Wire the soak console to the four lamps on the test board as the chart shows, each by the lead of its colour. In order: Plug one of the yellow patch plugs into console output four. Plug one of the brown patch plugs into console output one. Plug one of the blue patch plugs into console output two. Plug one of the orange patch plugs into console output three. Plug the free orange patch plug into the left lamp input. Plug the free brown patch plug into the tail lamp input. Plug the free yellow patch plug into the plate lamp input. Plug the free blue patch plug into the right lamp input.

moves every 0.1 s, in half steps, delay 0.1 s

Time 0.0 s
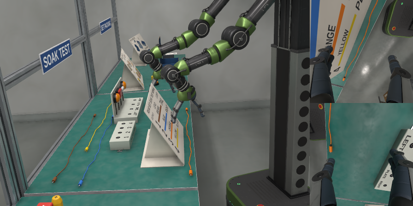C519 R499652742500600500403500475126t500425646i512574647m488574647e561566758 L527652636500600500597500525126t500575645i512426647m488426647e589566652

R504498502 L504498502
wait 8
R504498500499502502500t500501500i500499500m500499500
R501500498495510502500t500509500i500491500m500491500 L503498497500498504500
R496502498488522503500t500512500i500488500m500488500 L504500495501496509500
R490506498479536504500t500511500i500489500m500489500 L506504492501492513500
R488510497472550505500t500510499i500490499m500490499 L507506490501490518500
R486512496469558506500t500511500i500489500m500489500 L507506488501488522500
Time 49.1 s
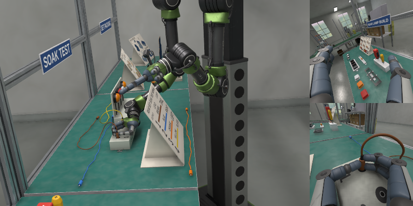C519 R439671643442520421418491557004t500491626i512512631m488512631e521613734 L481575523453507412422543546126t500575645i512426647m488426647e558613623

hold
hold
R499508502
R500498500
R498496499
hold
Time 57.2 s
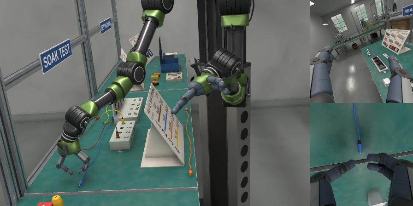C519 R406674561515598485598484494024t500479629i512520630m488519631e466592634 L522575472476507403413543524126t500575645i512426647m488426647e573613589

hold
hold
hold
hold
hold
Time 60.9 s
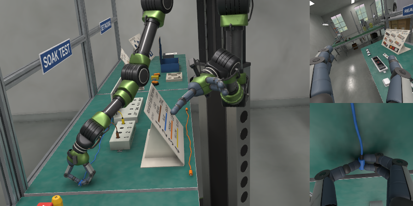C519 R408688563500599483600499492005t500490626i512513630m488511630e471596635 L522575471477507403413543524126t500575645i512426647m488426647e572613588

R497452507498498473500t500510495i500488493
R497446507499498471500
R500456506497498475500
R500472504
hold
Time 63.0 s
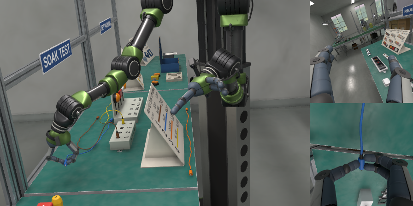C519 R400659554509600502598491518006t500489627i512513630m488511630e462584625 L522575471477507403413543524126t500575645i512426647m488426647e572613588

B485501488
Rt500510496i500487491 B470502476
B456504465
B446505457
R509490510 B441506453
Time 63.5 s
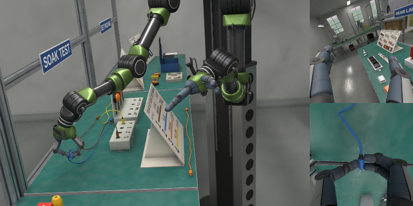C519 R403660574509600501599491510007t500488629i512512630m488511630e470585638 L519576482469507405415543531126t500575645i512426647m488426647e578613594

B441505452
B445505455
B453504462
B465504472
Rt500512493i500489493 B480502483
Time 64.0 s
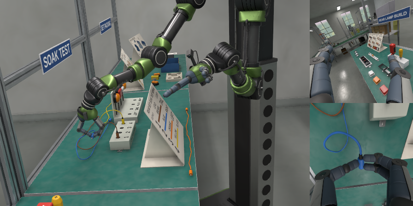C519 R418658616509600499599491494007t500487629i512512629m488511630e493584668 L518575506454507411421543544126t500575645i512426647m488426647e592613607

hold
hold
hold
hold
hold
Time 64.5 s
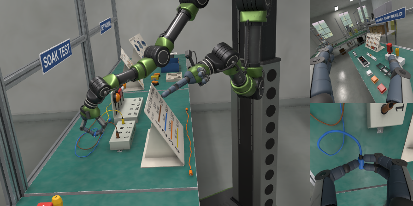C519 R418660620509600499599491492007t500487629i512512629m488511630e498584673 L515576508453508412422543546126t500575645i512426647m488426647e595613609

hold
hold
hold
hold
hold
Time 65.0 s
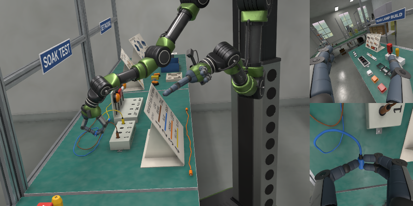C519 R420659620509600499599491492007t500487629i512512629m488511630e498584673 L517575508453507412422543546126t500575645i512426647m488426647e595613609

hold
hold
hold
hold
hold
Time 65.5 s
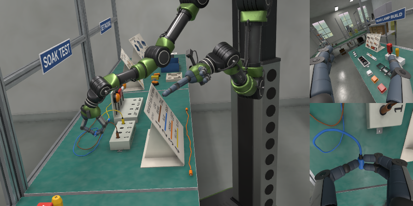C519 R419659620509600499599491492007t500487629i512512629m488511630e498584673 L517575508453507412422543546126t500575645i512426647m488426647e595613609

hold
hold
hold
hold
hold
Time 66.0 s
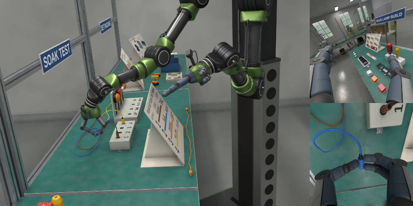C519 R419659620509600499599491492007t500487629i512512629m488511630e498584673 L517575508453507412422543546126t500575645i512426647m488426647e595613609

hold
R502486505502496510500
R502472510507494520500
R507450518510488537500 L501498503
R513430527514484549500
R521418537516480561500t500514491i500488493m500487491
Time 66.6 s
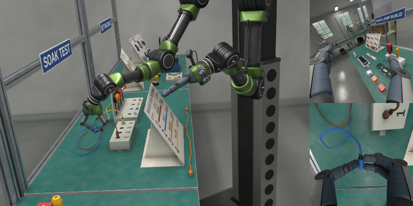C519 R419652622491600504600509498007t500487629i512512629m488511630e507593677 L517576508453507412422543546126t500575645i512426647m488426647e595613609

R526410546515480567500t500516489i500487492m500485490
R530410552513478568500t500518488i500485491m500484489
R532412557511476567500
R532414563511472566500
R532416568511470566500
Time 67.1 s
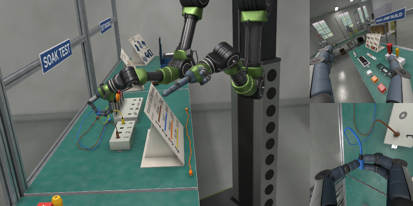C519 R424634633446584506583553516006t500488628i512512629m488511630e529608693 L517575508453507412422543546126t500575645i512426647m488426647e595613609

R532418572511466566500
R534418575512464564500
R533422577516460559500
R532426579518456555500
R529436575519454547500
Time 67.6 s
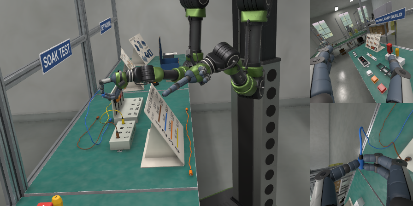C519 R429616648415552494546580540006t500488628i512512629m488511630e550614714 L517575508453507412422543546126t500575645i512426647m488426647e595613609

R526446572522456542500
R522458566523458533500
R516470559524460530500
R513484551527462524500t500514492i500487493m500485490
R509498545527462522500t500511494i500489494m500487492
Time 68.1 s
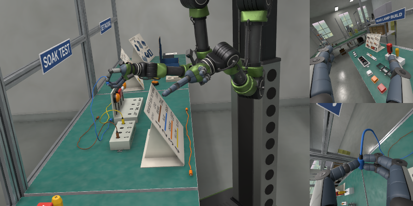C519 R433607661409533473510578562006t500488628i512512629m488511630e564613722 L517575508453507412422543546126t500575645i512426647m488426647e595613609

R506516542532462522500
R504534536535462521500
R501556529540460523500
R499576519542460524500t500513492m500487491
R498600510545462528500t500514491i500487492m500485490
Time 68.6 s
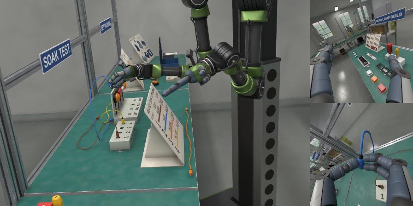C519 R434615667414527456478558578006t500488629i512512629m488511630e563613718 L517575508453507412422543546126t500575645i512426647m488426647e595613609

R500616500544462529500t500516489i500486491m500484489
R507630490544464534500t500517488i500485490m500483488
R512638481544468536500
R517644475541470537500t500516489
R522644473539472536500
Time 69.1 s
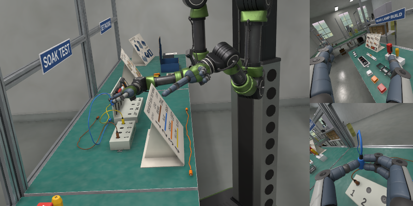C519 R435643665420523444448523582006t500488628i512512629m488511630e554614716 L517575508453507412422543546126t500575645i512426647m488426647e595613609

R524634473535474534500
R523618475531478530500
R519588480525482523500
R516558487517488516500
R509528495
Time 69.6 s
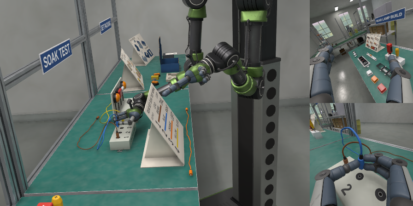C519 R439666659425519436434494575006t500488628i512512629m488511630e545614716 L516575508453507412422543546126t500575645i512426647m488426647e595613609

Rt500515491i500486491m500484488
R502502501t500511494i500488493m500486490
Rt500510495i500489494m500487491
hold
Rt500511494
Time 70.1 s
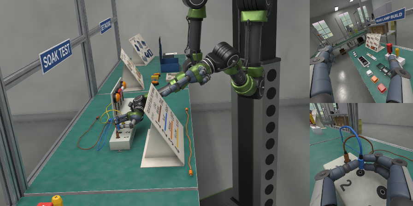C519 R439667659426519436434492574006t500488629i512512629m488511630e544614715 L517575508453507412422543546126t500575645i512426647m488426647e595613609

R502498501
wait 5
R503502499503498499500
R503506497503500497500
R503510497
R503514499
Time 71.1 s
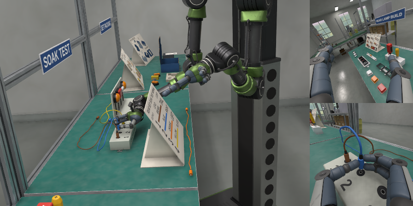C519 R439668659426520436433492574006t500488629i512512629m488511630e544614715 L517575508453507412422543546126t500575645i512426647m488426647e595613609

R502514501
R502514501
R501514503
R501518503t500512493i500488493
R501522503t500514491i500487492m500485489
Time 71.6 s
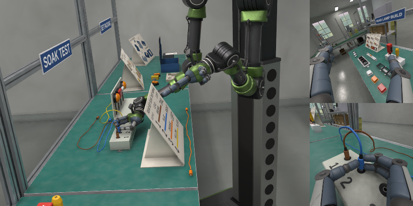C519 R440670659426521436434492574006t500488629i512512630m488511630e543613715 L517575508453507412422543546126t500575645i512426647m488426647e595613609

R502524501t500516490i500485491m500484489
R504526502t500517489i500485490m500483488
R503528503t500518486i500485492m500485491
R503526503
hold
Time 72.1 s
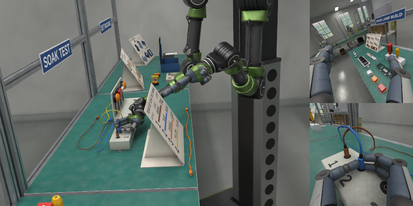C519 R440672659426520436434491574006t500489627i512512629m488511630e541613715 L517575508453507412422543546126t500575645i512426647m488426647e595613609

hold
hold
R499508502
R500496500
R500494500
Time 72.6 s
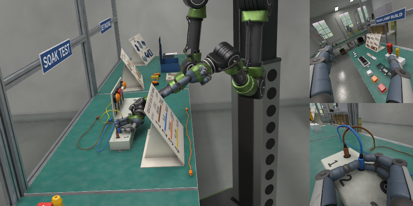C519 R440672659426521436434491574005t500489627i512512629m488511630e542613715 L517575508453507412422543546126t500575645i512426647m488426647e595613609

hold
hold
hold
Rt500513491i500488494m500488493
Rt500505497i500496498m500496498
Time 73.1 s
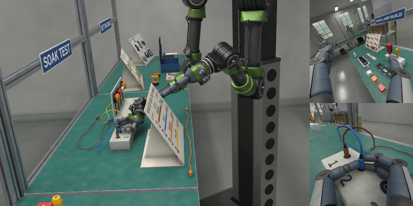C519 R440672659426521436434492574006t500489627i512513630m488511631e543613715 L517575508453507412422543546126t500575645i512426647m488426647e595613609

Rt500499500i500501500m500501500
Rt500498500i500502500m500502500
Rt500497500i500503500m500504500
Rt500496500i500503500m500504500
Rt500493501i500504500m500507500
Rt500493502m500505500
Rt500496502
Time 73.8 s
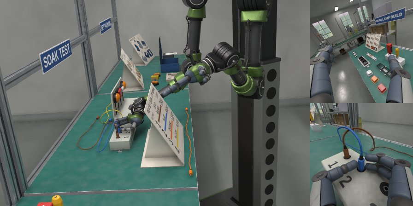C519 R440672659426521436434492574018t500482628i512517630m488517631e543613715 L517575508453507412422543546126t500575645i512426647m488426647e595613609

Ri500502501
hold
hold
R511496509
R522492520
R541486537
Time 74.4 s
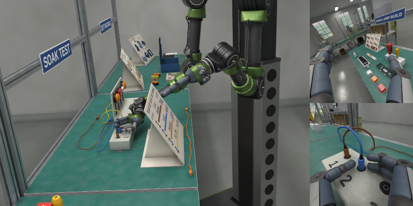C519 R441671660426521436434492574023t500479629i512519631m488519631e544614715 L516575508453507412422543546126t500575645i512426647m488426647e595613609

R553474549
R544448545494502493500
R518418534489504485500
R485384515482508475500
R463362500477512467500
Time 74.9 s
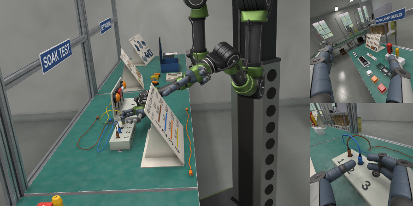C519 R447662667426523437434498575023t500479629i512519631m488519631e555614716 L517575508453507412422543546126t500575645i512426647m488426647e595613609

R455346488474516465500
R459342478472518464500
R470342468469524465500
R483346458465530466500
R497362446459534468500
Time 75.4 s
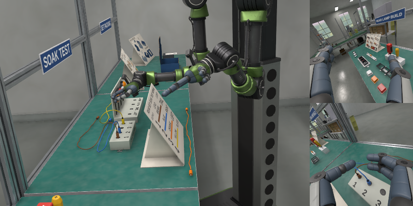C519 R438627663424531443451531582023t500479629i512520631m488519631e558614717 L516575508453507412422543546126t500575645i512426647m488426647e595613609

R505380437457538473500
R510410430457540478500
R510436426458540482500
R508462425461538486500
R503480425465538485500
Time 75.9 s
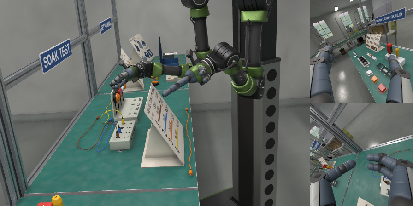C519 R439608648415530456482561577023t500479629i512520631m488519631e562613721 L517575508453507412422543546126t500575645i512426647m488426647e595613609

R500498422468538484500
R497510420473540482500
R496524422478538480500
R494528426483538480500
R492534425484538476500
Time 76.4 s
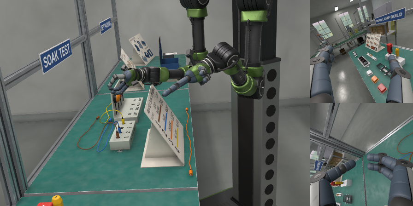C519 R438611632410535474511575565023t500479629i512520631m488519631e552614717 L517575508453507412422543546126t500575645i512426647m488426647e595613609

R489542417486540472500
R488552410490542463500
R487560403493544456500
R488562404495544450500
R489562407497542446500
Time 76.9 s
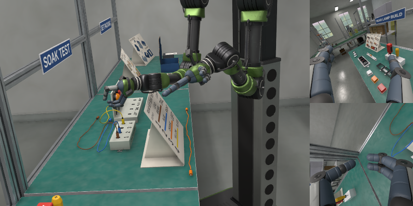C519 R436621615416554495544573552023t500479629i512520631m488519631e541612701 L517575508453507412422543546126t500575645i512426647m488426647e595613609

R493560414497538445500
R494556422498536443500
R496552427499532441500
R498548432500530439500
R501542442499526441500
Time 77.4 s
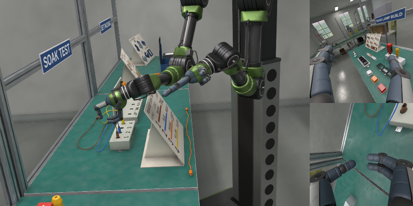C519 R435635597445583514581548534023t500479629i512520631m488519631e525599672 L517576508453507412422543546126t500575645i512426647m488426647e595613609

R505536452498522447500
R508528466497518455500
R509518478497514466500
R507508490496510479500
hold
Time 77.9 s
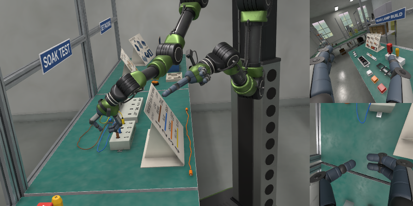C519 R436642588480596519597517520023t500479629i512520631m488519631e511576653 L517576508453507412422543546126t500575645i512426647m488426647e595613609

R504500502498502495500
R501498503
hold
hold
B499501502
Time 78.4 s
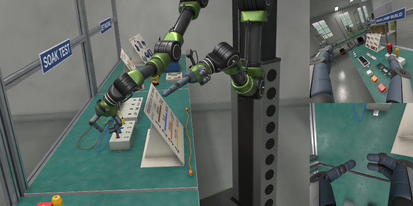C519 R436642587482597519597515519023t500479629i512520631m488519631e510575652 L517575508453507412422543546126t500575645i512426647m488426647e595613609

B496503512
B490508529
B483513546
R511494500 B479517557
B477518561
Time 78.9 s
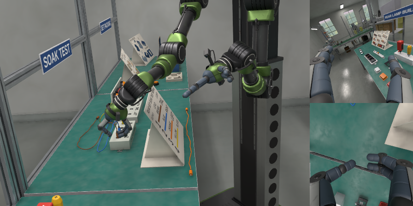C519 R455643568480597516594514530023t500479629i512520631m488519631e522576641 L545575499464507407417543536126t500575645i512426647m488426647e611613609

B479516557
B483512545
B490507528
hold
hold
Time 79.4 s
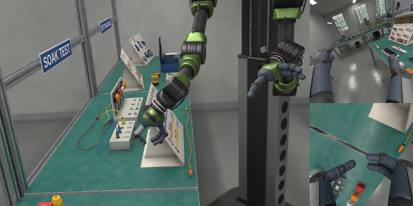C519 R482642548477596513589515543023t500479629i512520631m488519631e536575630 L581575492477507403413543524126t500575645i512426647m488426647e629613610

hold
hold
hold
hold
hold
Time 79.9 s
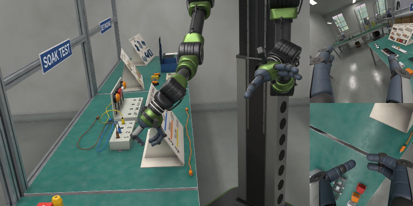C519 R481642548478597513589515543023t500479629i512520631m488519631e536575630 L579576492477507403413543524126t500575645i512426647m488426647e629613610

hold
hold
hold
hold
hold
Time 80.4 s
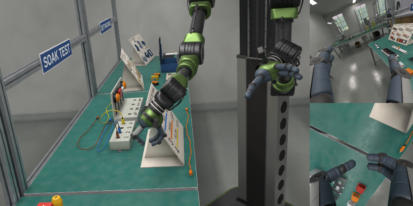C519 R481643548478597513589514543023t500479629i512520631m488519631e536575630 L579576492477507403413543524126t500575645i512426647m488426647e629613610

R518512510496506498500
R534528517492514494500
R561552526484522491500
R579568533479530487500
R594578540476534485500
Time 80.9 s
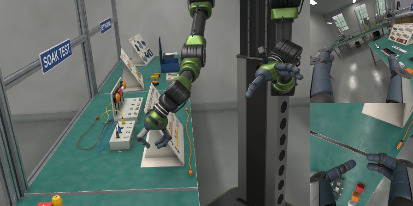C519 R489650551483598508594513532023t500479629i512520631m488519631e539582634 L579576492477507403413543524126t500575645i512426647m488426647e629613610

R600580542474536485500
R602580545474536485500
R602578547474534485500
R594574546476532485500
R586566543478530486500
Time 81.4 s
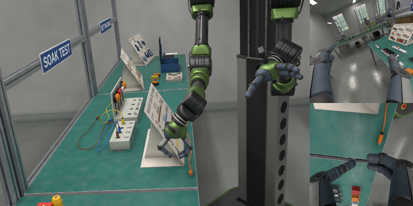C519 R509665559493600494599507508023t500479629i512520631m488519631e547594645 L579575492477507403413543524126t500575645i512426647m488426647e629613610

R570552536481524488500
R553538529487518490500
R533522520492510494500
hold
hold
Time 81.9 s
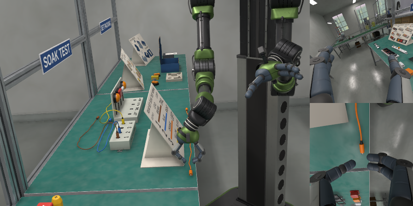C519 R521675564499599483600500493023t500479629i512520631m488519631e552601656 L579575492477507403413543524126t500575645i512426647m488426647e629613610

hold
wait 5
R500514506
R501530509
R502542512
R503544512
